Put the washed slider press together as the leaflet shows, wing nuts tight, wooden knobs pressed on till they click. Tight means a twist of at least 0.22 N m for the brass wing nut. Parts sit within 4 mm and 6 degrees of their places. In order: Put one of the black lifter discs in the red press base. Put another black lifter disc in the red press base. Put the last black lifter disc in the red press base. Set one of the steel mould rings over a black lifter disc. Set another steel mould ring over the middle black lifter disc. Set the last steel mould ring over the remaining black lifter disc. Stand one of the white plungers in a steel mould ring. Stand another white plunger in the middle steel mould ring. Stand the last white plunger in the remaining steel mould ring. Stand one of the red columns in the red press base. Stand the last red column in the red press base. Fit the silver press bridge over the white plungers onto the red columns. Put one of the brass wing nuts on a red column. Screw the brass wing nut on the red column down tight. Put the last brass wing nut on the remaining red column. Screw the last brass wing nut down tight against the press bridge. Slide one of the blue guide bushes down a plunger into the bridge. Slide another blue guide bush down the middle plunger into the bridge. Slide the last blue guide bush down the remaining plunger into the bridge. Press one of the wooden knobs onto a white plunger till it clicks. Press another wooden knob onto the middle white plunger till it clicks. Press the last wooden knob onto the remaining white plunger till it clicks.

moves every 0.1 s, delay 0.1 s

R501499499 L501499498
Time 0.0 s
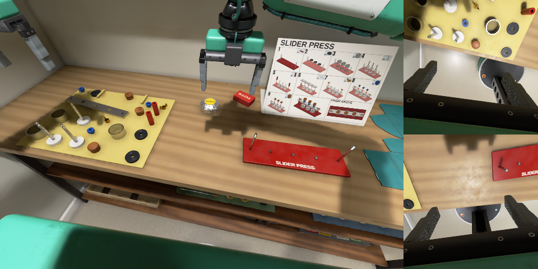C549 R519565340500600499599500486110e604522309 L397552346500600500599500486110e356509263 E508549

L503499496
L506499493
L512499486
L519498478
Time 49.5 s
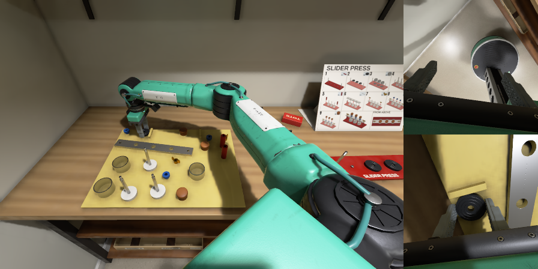C541 R436630397501600500490500400049e523571366 L387555234500600500580500560110e384507141 E463542

R510467500
R523471500500498500500
R537481500500496500500
R548489501500495500500
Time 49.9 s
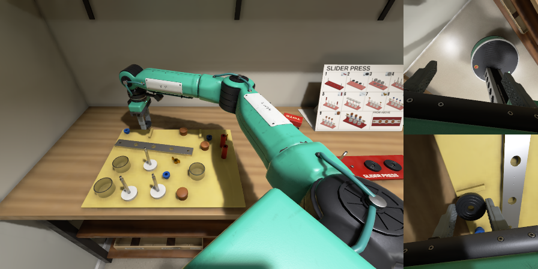C541 R443618397501600500492501400049e529565368 L387555234500600500580500560110e384507141 E463542

R554492500499494500500
R556494499499493500500
R556494498499492500500e551496499
R555494497500492500500e552496495
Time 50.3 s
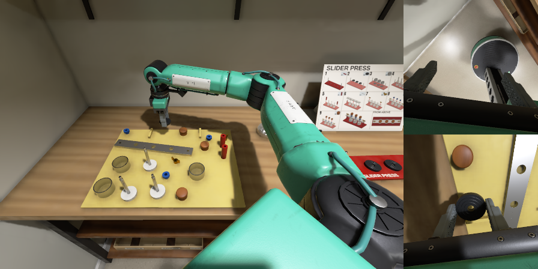C541 R466615396500600500502500400049e551564370 L387554234500600500580500560110e383507141 E463542

R555494497500491500500e549497493
R556494496499491499500
R556495495499490499500
R555494495500490500500
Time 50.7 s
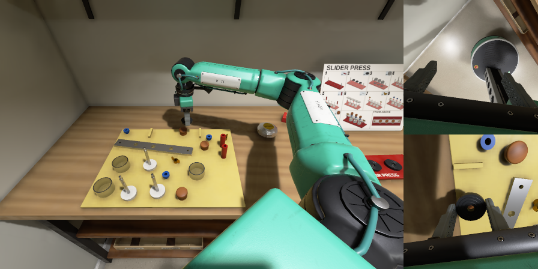C541 R490612395500600500515500401049e574562366 L387554234500600500580500560110e383507141 E463542

R555494494500490500500
R555494492500489499500
R555495492500489499500
R554495491499489499500
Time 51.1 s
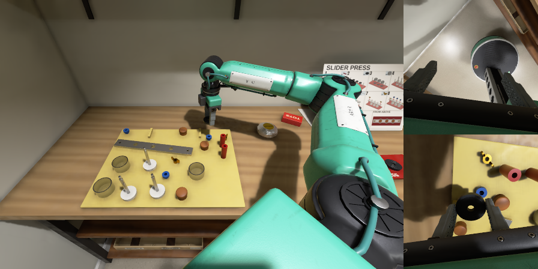C541 R513610392500600501532501405049e596562358 L387554234500600500580500560110e383507141 E463542

R554496490499489500500
R554497490500489500500
R555498489500489499500
R554499488500489499500
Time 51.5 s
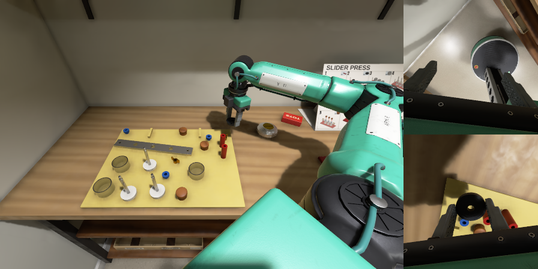C541 R537609388500600500547500412049e615562344 L386554234500600500580500560110e383507141 E463542

R553499487500489500500
R553500487500488500500
R553501486500489499500
R553501484500489499500
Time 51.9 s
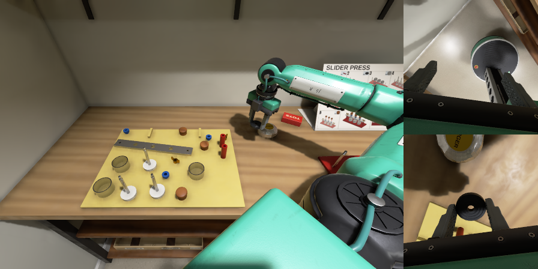C541 R561609383500600500562500422049e630560327 L386554234500600500580500560110e383507142 E463542

R553501484500489499500e524501457
R553502484500490500500e520503456
R552502483500490500500e517501456
R552502482500490499500e514499457
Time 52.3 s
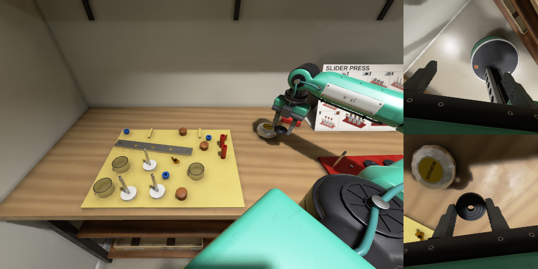C541 R584611376500600500574500433049e641561307 L386555235500600500580500560110e383507142 E463542

R552501481500490499500e512499456
R552502480500491499500e509499458
R551503480500492499500e507499459
R550507480500492499500e505500461
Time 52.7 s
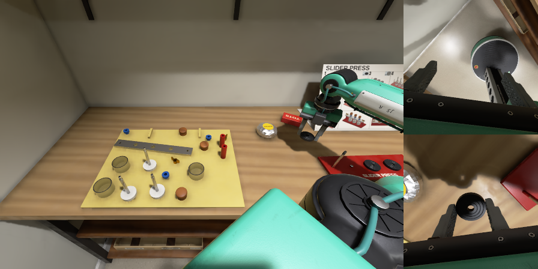C541 R607612368500600500583500444049e646560287 L386555235500600500580500560110e382507142 E463542

R548512480499493500500e503502466
R545514481500494500500e501501470
R540514482500495499500e501502472
R534514484500496499500e500503478
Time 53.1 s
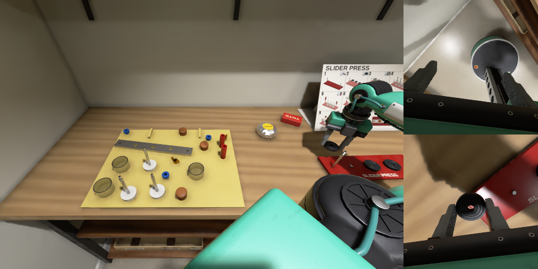C541 R627618359500600500588500453049e648561271 L386555235500600500580500560110e382507142 E463542

R527513487500497500500e500501483
R519512490e500501489
R512511494500499499500e499504493
R506507496e500502497
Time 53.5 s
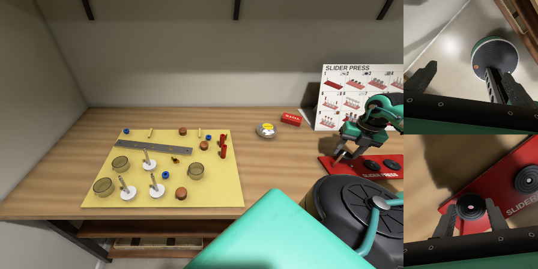C541 R637624355500600500590500457049e648562264 L386554235500600500580500560110e382507142 E463542

R503503498
hold
R500500499
hold
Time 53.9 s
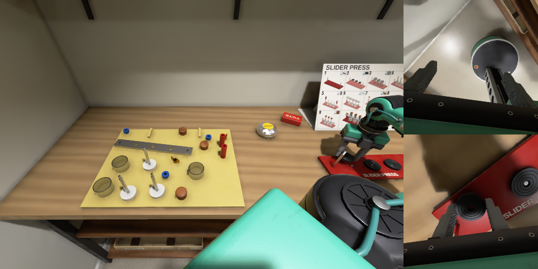C541 R639625354501600500590499457049e648562263 L386554235500600500580500560110e383507142 E463542

hold
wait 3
R498499499
hold
hold
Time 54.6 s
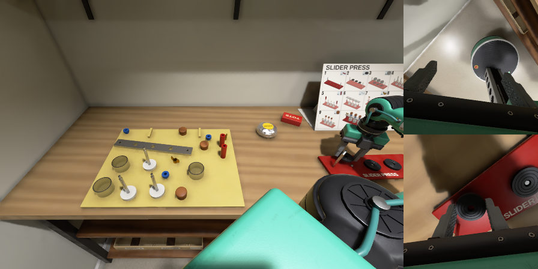C541 R638625354501600500590499457049e648562263 L386554235500600500580500560110e383507142 E463542

hold
R503499494
R507500489
R510502485
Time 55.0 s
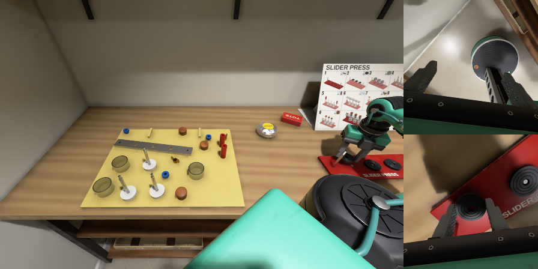C541 R639625352501600500590499457049e648562262 L386554235500600500580500560110e383507142 E463542

R512503484e498503484 Le499500500
R508504488
R503504495
R501504499
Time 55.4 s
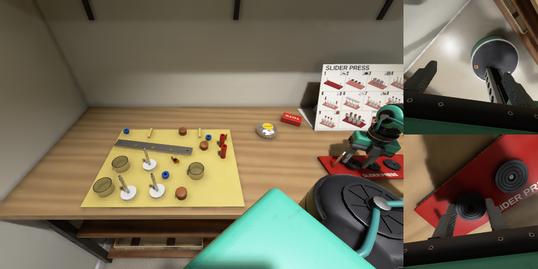C541 R643627347500600500590500457049e647563256 L386554235500600500580500560110e382507142 E463542

R500504500
R500504499
R500504499
hold
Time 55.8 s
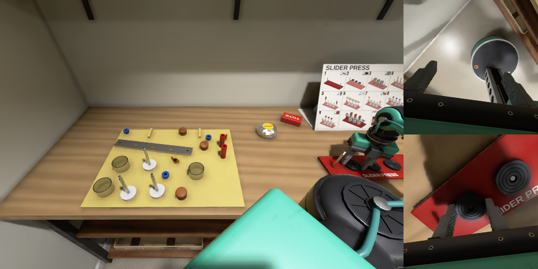C541 R643629347501600500590499457049e647563256 L386554235500600500580500560110e382507142 E463542

hold
hold
R499499499500500500510
hold
hold
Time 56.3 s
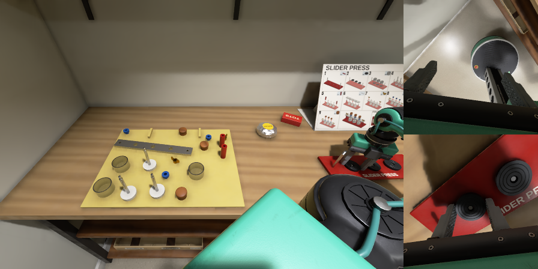C541 R643630347500600500590499457059e647563256 L386554235500600500580500560110e382507142 E463542

hold
R500496500
R499490501
R493483504500499500500
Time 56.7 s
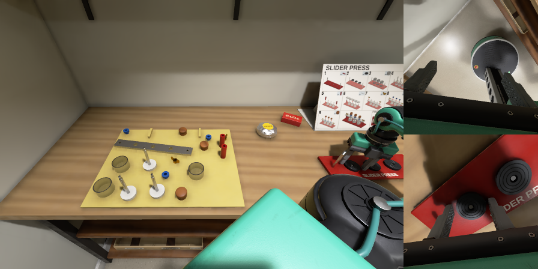C541 R643629347500600500590500457059e647563256 L386554235500600500580500560110e382507142 E463542

R484477510e502496510
R474476517500498500506e503499519
R464480524500496501500e503499528
R457483526500495501508e502497534 Le500501500
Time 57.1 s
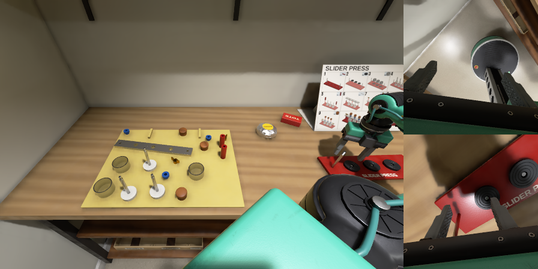C541 R634620353500600500591500460065e647562261 L386555235500600500580500560110e382507142 E463542

R455484525500495500500e501498535
R454486523500495500500e499498536
R453489522500494500500e498498537
R451492519500494500500e496501539
